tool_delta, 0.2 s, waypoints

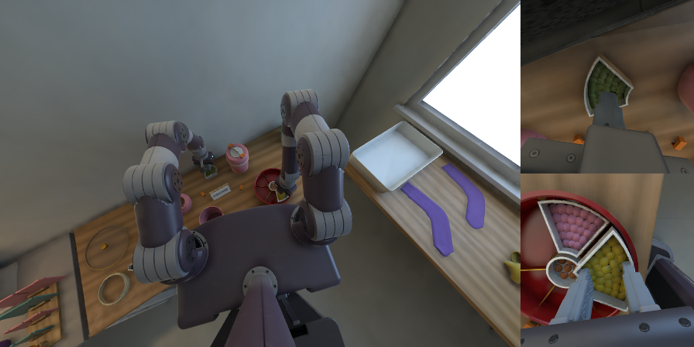R 118 837 307, 0 100 0, 70 0 -72, 40. L -285 846 455, 1 100 0, 100 -1 4, 0. Base. Camera 910, 0 90 44, 100 0 0

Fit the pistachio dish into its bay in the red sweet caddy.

R500500515500500500505 L501500522500500500500 B500500500
